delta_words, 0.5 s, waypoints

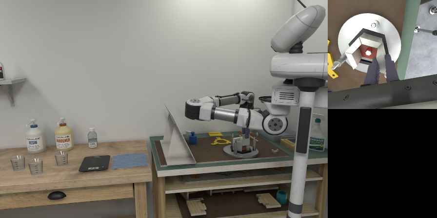R 458 465 1408, 0 100 -2, 37 -2 -93, 14. Base. Camera 1416, -1 21 98, 100 3 0

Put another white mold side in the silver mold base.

R left 1 down 34 away 2 tipaway 0 close 3 B500500500
